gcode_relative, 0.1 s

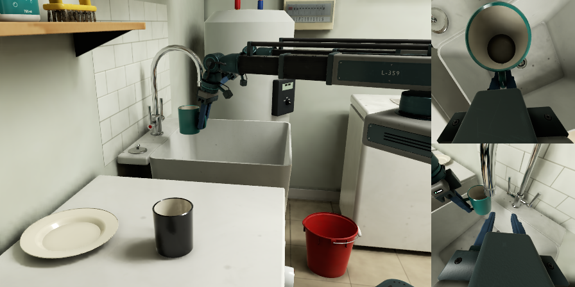R 813 368 1039, 12 83 -54, 99 -14 0, 36. L 689 478 937, 23 10 -97, 39 -92 0, 11. Camera -421 1181 1297, 78 -54 -31, -57 -82 -1

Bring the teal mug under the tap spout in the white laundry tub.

T2 G91 G1 X6.7 Y-12.1 Z0.1 A-0.1 B0.0 C-4.4 S0.0
